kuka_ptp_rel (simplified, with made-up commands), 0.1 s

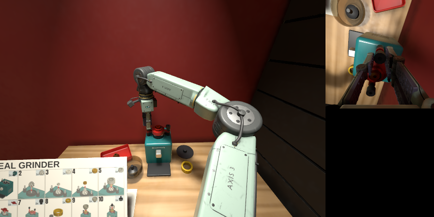R joints 18 115 -81 86 -65 99 -52, 682 263 223, 0 0 -100, 83 56 0, 23. Torso joints 599. Base. Camera 241 30 577, 83 29 -47, 33 -94 0

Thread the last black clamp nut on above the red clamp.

PTP_REL {A1 -0.40, A2 -0.88, A3 0.74, A4 -0.15, A5 -1.13, A6 1.08, A7 12.43}
GRIP(15.4)
